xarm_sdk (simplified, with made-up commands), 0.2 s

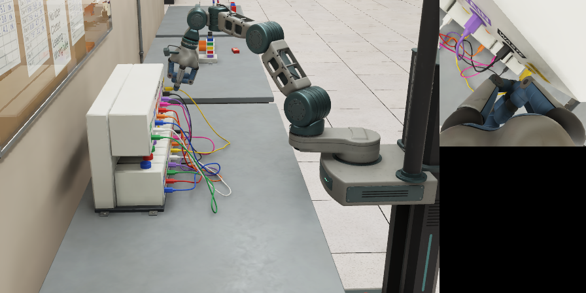R 646 -315 220, 31 -1 -95, -4 -100 0, 0, tips 0 8 149, -23 0 93, 0 23 157, 16 0 121. Base. Camera 565 1698 789, -3 -93 -37, -100 4 -1
arm.set_servo_cartesian([645.8, -314.6, 219.9, -179.9, -17.9, -2.0])
arm.set_gripper_position(0)
arm.move_thumb(0.0, 7.7, 148.6)
arm.move_index(-23.2, 0.0, 93.3)
arm.move_middle(0.0, 22.8, 156.8)
arm.move_ring(16.3, 0.0, 121.3)
base.move(0.0, 0.0, 0.0)

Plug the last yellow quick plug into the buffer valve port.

arm.set_servo_cartesian([648.9, -312.9, 219.9, -179.9, -18.1, -1.9])
arm.move_thumb(0.0, 15.7, 142.6)
arm.move_index(-23.9, 0.0, 97.9)
arm.move_middle(0.0, 6.8, 148.8)
arm.move_ring(24.2, 0.0, 105.5)
